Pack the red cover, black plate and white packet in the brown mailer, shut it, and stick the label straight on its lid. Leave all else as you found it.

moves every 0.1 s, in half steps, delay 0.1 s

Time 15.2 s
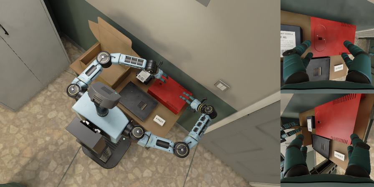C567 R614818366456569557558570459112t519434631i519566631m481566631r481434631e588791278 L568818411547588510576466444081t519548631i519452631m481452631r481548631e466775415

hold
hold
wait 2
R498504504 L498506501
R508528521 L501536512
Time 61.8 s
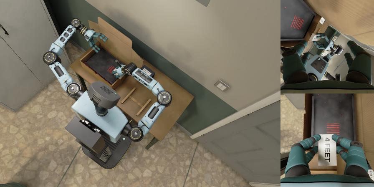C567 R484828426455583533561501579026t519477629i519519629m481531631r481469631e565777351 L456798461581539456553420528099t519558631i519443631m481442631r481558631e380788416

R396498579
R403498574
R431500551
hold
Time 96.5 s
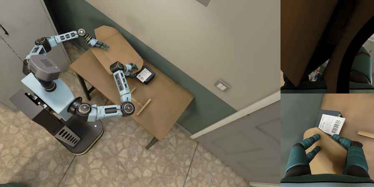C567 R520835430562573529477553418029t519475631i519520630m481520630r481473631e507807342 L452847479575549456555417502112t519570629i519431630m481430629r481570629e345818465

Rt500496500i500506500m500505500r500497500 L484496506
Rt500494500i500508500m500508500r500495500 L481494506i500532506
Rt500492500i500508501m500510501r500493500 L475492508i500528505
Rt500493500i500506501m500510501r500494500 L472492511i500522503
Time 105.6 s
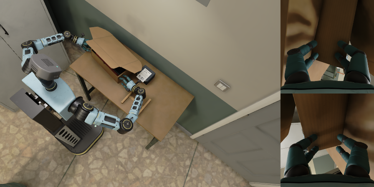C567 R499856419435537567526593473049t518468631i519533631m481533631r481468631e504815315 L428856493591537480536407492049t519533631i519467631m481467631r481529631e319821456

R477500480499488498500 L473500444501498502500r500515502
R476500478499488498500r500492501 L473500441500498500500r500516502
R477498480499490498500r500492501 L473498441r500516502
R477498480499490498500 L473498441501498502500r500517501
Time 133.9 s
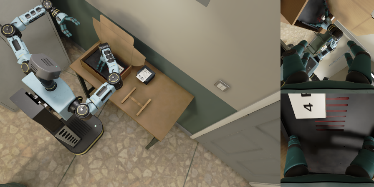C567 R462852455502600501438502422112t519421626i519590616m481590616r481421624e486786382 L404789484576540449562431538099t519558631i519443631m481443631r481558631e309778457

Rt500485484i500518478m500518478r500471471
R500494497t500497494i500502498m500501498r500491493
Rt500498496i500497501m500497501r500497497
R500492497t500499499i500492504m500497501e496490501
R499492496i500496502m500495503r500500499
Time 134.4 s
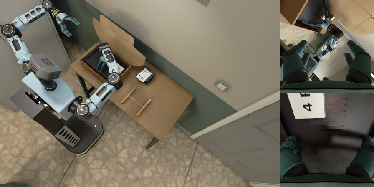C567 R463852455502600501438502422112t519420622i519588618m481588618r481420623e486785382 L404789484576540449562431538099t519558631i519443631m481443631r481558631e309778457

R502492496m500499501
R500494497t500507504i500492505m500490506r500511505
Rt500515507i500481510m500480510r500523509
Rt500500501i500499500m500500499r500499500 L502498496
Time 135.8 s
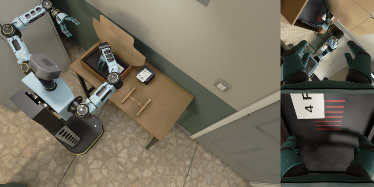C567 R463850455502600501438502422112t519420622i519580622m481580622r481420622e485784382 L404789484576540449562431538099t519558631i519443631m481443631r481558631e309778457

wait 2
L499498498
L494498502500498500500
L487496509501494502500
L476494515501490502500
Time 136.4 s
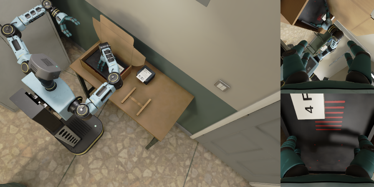C567 R463850455502600501438502422112t519420622i519580622m481580622r481420622e486784382 L404789484576540449562431538099t519558631i519443631m481443631r481558631e309778457

L467492523503488500500e485502489
L458492528503484500500e481498485
L451490535502482499500e478504484
L443492539502478499500e473508478
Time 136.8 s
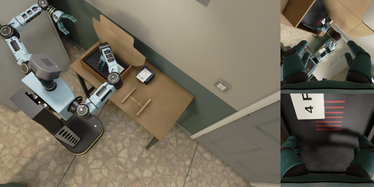C567 R463850455502600501438502422112t519420622i519580622m481580622r481420622e486784381 L398788489580541456559431542099t519558631i519443631m481443631r481558631e307779455

L438494541500478497500e473520481
L435498541499476496500e472524477
L436504539496478493500e476532481
L442508537492478491500e481538485
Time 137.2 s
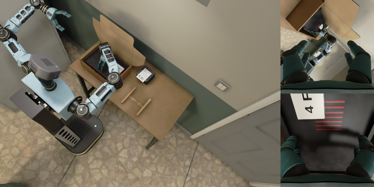C567 R463850455502600501438502422112t519420622i519580622m481580622r481420622e486784381 L387787497586539467551430550099t519558631i519443631m481443631r481558631e301782451

R500498497 L452514534491482489500
Re498500501 L465518527489486491500e495546497
L483524523489490491500e503546503
L502522517489494491500e515548514
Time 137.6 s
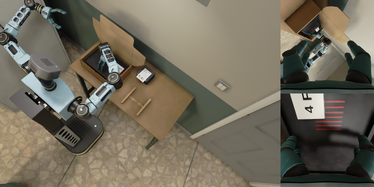C567 R463850455502600501438502422112t519420622i519580622m481580622r481420622e486784381 L379790504591532475540430559099t519558631i519443631m481443631r481558631e299790449

L520522511489500491500e524542522
L541518504491504492500e534544526
L558510500493510495500e546536534
L573502495496512498500e554524541
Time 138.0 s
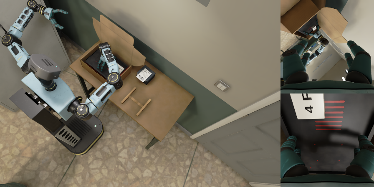C567 R463850455502600501438502422112t519420622i519580622m481580622r481420622e486784381 L383794507593525473537432564099t519558631i519443631m481443631r481558631e302797452

L581492490500516503500e561512543
L586484483502516506500e562496544
L587476478506516510500e562486541
L584470475510516512500e563474538
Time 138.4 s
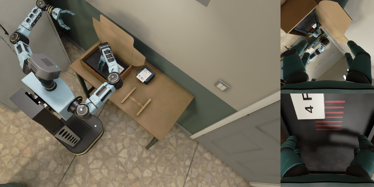C567 R463850455502600501438502422112t519420622i519580622m481580622r481420622e486784381 L397793505590526464544434561099t519558631i519443631m481443631r481558631e311800459

L577466476513514512500e559466534
L570464477515512514500e553460528
L560466477515510514500e547456523
Re497502503 L550466478516508515500e540454516
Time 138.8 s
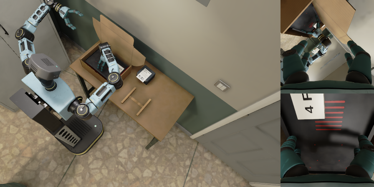C567 R463850455502600501438502422112t519420622i519580622m481580622r481420622e486784382 L410788502584536459554433551099t519558631i519443631m481443631r481558631e321795465

L541468480515506514500e533454511
L531472484515504511500e529462509
L524476487514502509500e524470506
L518482490509500508500e515474502
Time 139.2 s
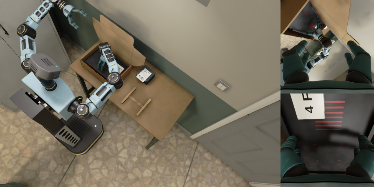C567 R463850455502600501438502422112t519420622i519580622m481580622r481420622e486783382 L417783499579546459561434543099t519558631i519443631m481443631r481558631e327787467

L512486492507500505500e513482502
hold
hold
hold
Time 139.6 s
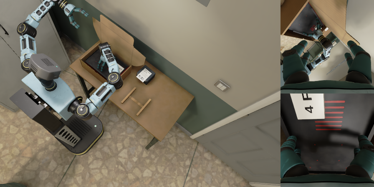C567 R463850455502600501438502422112t519420622i519580622m481580622r481420622e485783382 L419781498577550461563434541099t519558631i519443631m481443631r481558631e329784467

R500486497t500504503i500496503m500497502r500504503
R500468494t500513508i500487508m500489508r500513508
R501434486i500487508r500513508
R505406475503500500500t500506503i500492504m500489507r500508504
R517398459509498495500t500504503i500495503r500505503
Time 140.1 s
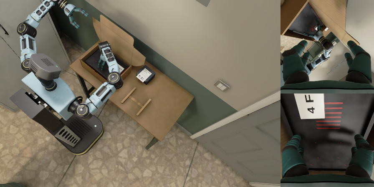C567 R463846454502600501438502422112t519430629i519572628m481573627r481428628e486782381 L419781499577550461563434541099t519558631i519443631m481443631r481558631e329784467

R534404444515496490500t500503501i500496502m500494502r500504502 L505498496
R552422428524494485500t500510504i500485505m500485505r500515505e560450408 L529498509
R565438419531494481500t500504502i500496502m500494503r500504502e566460387 L556498525
R574448414534492478500t500499500i500502500m500502500r500498500e564470370 L577498537
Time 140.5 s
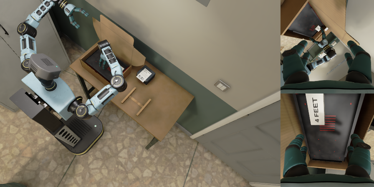C567 R467829446507599510440512421112t519435631i519564632m481564632r481436632e494773370 L419781499577550460563434541099t519558631i519443631m481443631r481558631e330784468

R578454416536492477500i500506498r500494498e556482364 L585500540
R581454422536492477500m500505498 L586500541
R584454429536492477500 L579498540
R591454440534492478500 L556498525
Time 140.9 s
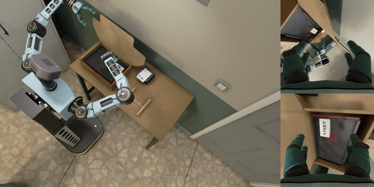C567 R481821433519593532446537424112t519435631i519565631m481565632r481435631e504769347 L433781506577549460564434541099t519558631i519443631m481443631r481558631e348780470

R597456453534492478500
R603456466534494478500
R605458478533494477500
R613458489531494478500 L494500500500498500500
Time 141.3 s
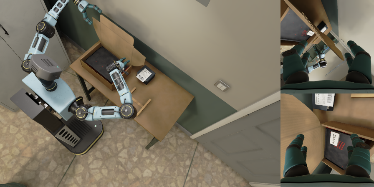C567 R498813425528581551456558432112t519434631i519566631m481566631r481434631e508774325 L441781510577550460563434540099t519558631i519443631m481443631r481558631e362777468

R619460497531494478500
R623460502533494480500
R623462504533494480500
R620462513531494481500
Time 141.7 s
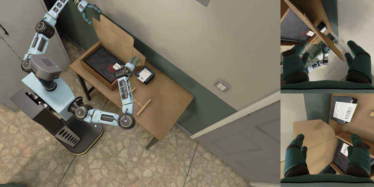C567 R518805424535566566467575443112t519434631i519566631m481566631r481434631e507780312 L440781510577550461563434541099t519558631i519443631m481443631r481558631e362777468

R615468522527496482500e500506497
R606474543522496486500e506492529
R598482561515498490500 L497500497
R589490581
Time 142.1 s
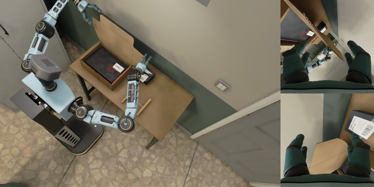C567 R539799428538551577477586455112t519434631i519566631m481566631r481434631e507782310 L441781510577550461563434541099t519558631i519443631m481443631r481558631e362777468

R577496589
R552498569
hold
hold
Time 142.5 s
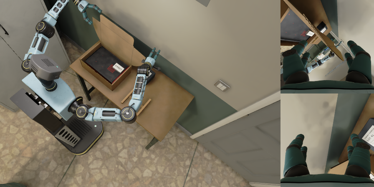C567 R553798442539548579479588457112t519434631i519566631m481566631r481434631e509779325 L441781510577550461563434541099t519558631i519443631m481443631r481558631e361777468

hold
hold
hold
R497500503
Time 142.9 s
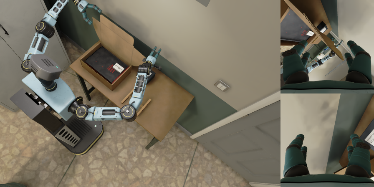C567 R554798443539547579479588458112t519434631i519566631m481566631r481434631e509779326 L440781510577550461563434541099t519558631i519443631m481443631r481558631e361777468

L496502498
hold
R497498497
hold
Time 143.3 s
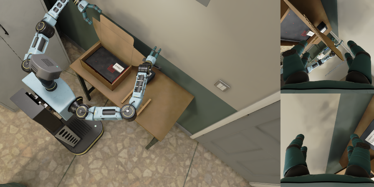C567 R554798444539547579479588458112t519434631i519566631m481566631r481434631e509779327 L441781510577550461563434541099t519558631i519443631m481443631r481558631e361777468

hold
hold
L497500497
hold
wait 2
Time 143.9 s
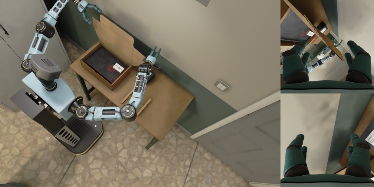C567 R554798443539547579479588458112t519434631i519566631m481566631r481434631e509779327 L440781510577550461563434541099t519558631i519443631m481443631r481558631e362777468

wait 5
R502496499503500500500
R509488498507504496500
R522474494513508494500
R530460492521512490500
R539442490528514486500e499498493
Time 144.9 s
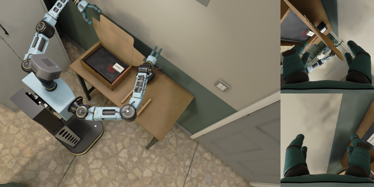C567 R556797443541544580479590461112t519434631i519566631m481566631r481434631e509779326 L440781510577550461563434541099t519558631i519443631m481443631r481558631e362777468

R542430487535514483500e499498490
R539416484543512479500e499500487
R531408484547504478500e498502483
R517406483547496478500e498502483
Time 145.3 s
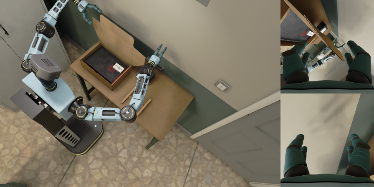C567 R563785442551524582486597481112t519434631i519566631m481566631r481434631e509779324 L440781510577550461563434541099t519558631i519443631m481443631r481558631e362777468

R500412482543486479500e499504480
R481424482534476481500e500506482
R466446485524468485500e499506480
R457474484511462488500e497506479
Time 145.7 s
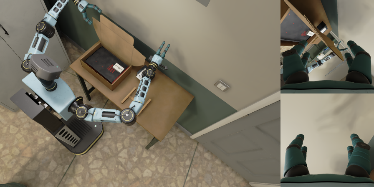C567 R565769439547496588498600505112t519434631i519566631m481566631r481434631e509779320 L440781510577550461563434541099t519558631i519443631m481443631r481558631e362777468

R457506484495462494500e497506479
R465532478482466500500e497508479
R478560472468476506500e496508477
R494578463458486510500e497508481
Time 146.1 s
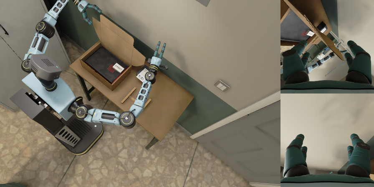C567 R557768437527493596501600507112t519434631i519566631m481566631r481434631e508780315 L440781510577550461563434541099t519558631i519443631m481443631r481558631e362777468

R510588454452498512500e496508480
R525588446451508514500e497506484
R538584440454518514500e498502489
R545572439459524514500e498500491
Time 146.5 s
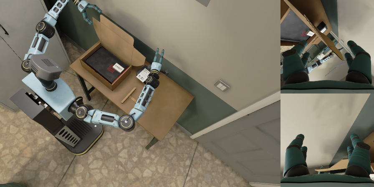C567 R558783430522520595495598481112t519434631i519566631m481566631r481434631e507782311 L440781510577550461563434541099t519558631i519443631m481443631r481558631e362777468

R547560441465528512500e496502490
R542544445473528508500e499500496
R533530456480524504500e499502496
R522518468487516503500
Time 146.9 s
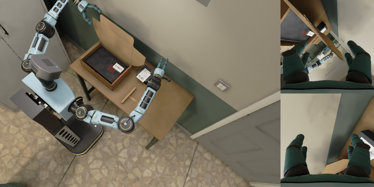C567 R567795419533542585483591462112t519434631i519566631m481566631r481434631e507782309 L441781510577550461563434541099t519558631i519443631m481443631r481558631e362777468

R511508482493508501500
hold
hold
hold
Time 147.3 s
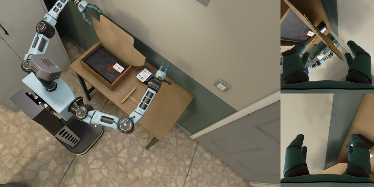C567 R570798415539547579479588458112t519434631i519566631m481566631r481434631e506783308 L441781510577550461563434541099t519558631i519443631m481443631r481558631e362777468

hold
hold
R493498501
hold
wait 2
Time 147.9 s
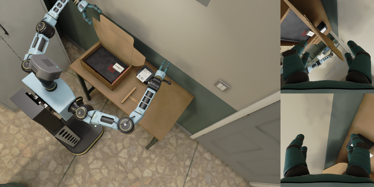C567 R570798415539547579479588458112t519434631i519566631m481566631r481434631e506783308 L441781510577550461563434541099t519558631i519443631m481443631r481558631e362777468

R497498500
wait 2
R486498517 L515500484
R475498535 L535498470502500499500
R467498550 L548498458
R466498556 L550498457503502497500
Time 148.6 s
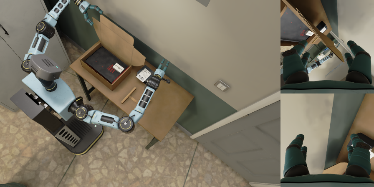C567 R567798419539547579479588458112t519434631i519566631m481566631r481434631e507782309 L444781507577550461563434541099t519558631i519443631m481443631r481558631e362778468

R468498554 L548500455503502497500
R467498553 L547500456505502496500
R467498553 L535500461508506491500
R464498553 L522500468514510485500
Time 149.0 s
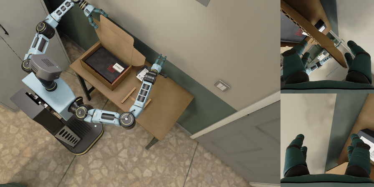C567 R562798429539547579479588458112t519434631i519566631m481566631r481434631e508780315 L453782500578550461563432539099t519558631i519443631m481443631r481558631e361779468

R465498554 L504502478520514480500
R465498554 L494502484524518476500
R467498553 L488502489526520472500
R467498550 L488504489526522472500
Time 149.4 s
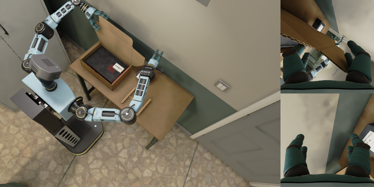C567 R557798438539547579479588458112t519434631i519566631m481566631r481434631e509778322 L455782497580545460557421524099t519558631i519443631m481442631r481558631e358782469

R476498534e499486533 L487506488526522472500
L488510486527522474500
L488514486527522474500r500499500
L488522486527524474500
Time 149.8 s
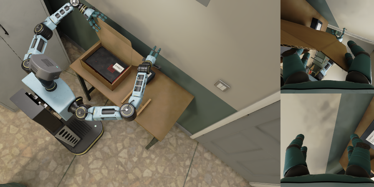C567 R553798444539547579479588458112t519434631i519566631m481566631r481434631e509776327 L453782494581539456546411505100t519558631i519442631m481442631r481559631e355786470

L488528489527524474500
L488534489529524472500r500496501
L488544489530522471500
L487554488532520472500i500498500r500492503
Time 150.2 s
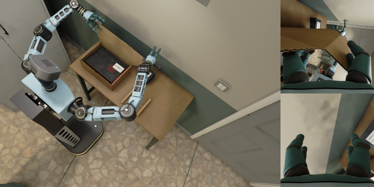C567 R553798443539547579479588458112t519434631i519566631m481566631r481434631e509776327 L451786491580536451533407485098t519558631i519444631m481442631r481564629e353790470

L487564488532518472500r500490503
L485568489530516474500i500495499r500487504
L486570491530516474500i500494499r500484505
L486568491528514478500i500492499r500482505e478536496
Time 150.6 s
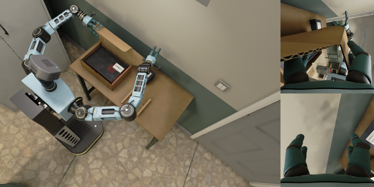C567 R554798444539547579479588458112t519434631i519566631m481566631r481434631e509776327 L449795489580532450516407466095t519558631i519447632m481442631r481566629e348797470

L488568495522512483500i500490498r500483504e482530494
L484564500515508490500i500488497r500484503
R500500503 L469548516506504495500t499496501i500488497r500487502
L448528532500500500500t499493502i500500499m500505501r500497501
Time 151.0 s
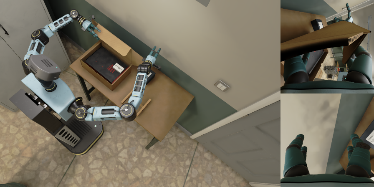C567 R553798444539547579479588458112t519434631i519566631m481566631r481434631e509776327 L447805488580530449505411455103t519564630i519444632m481442631r481554632e344802469

L432512543495494504500t500489503i500510502m500510502r500496501
L423504548491488505500t500494502i500502500m500499500r500508498
L427496547488474508500t500493501
L436492545485460507500r500507498
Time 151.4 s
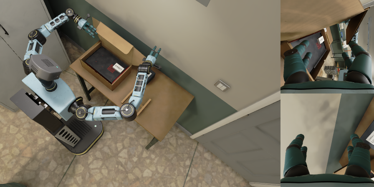C567 R554798444539547579479588458112t519434631i519566631m481566631r481434631e509776327 L436807495582531451508410457099t518561631i519446632m481447632r481552633e338803469

L445486540484444509500t500498500r500504499
L451484538482436507500t500501500
L454484535484430509500
L458484537482428507500
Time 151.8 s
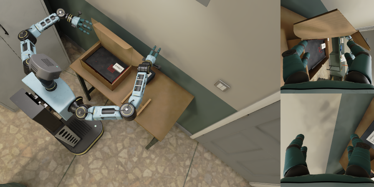C567 R553798444539547579479588458112t519434631i519566631m481566631r481434631e509776327 L427805503592532477525407471099t518557631i519442631m481443631r481558631e323801465

L464484541484428509500
L475484548484430509500
L493484559484434509500
L512482572484436506500
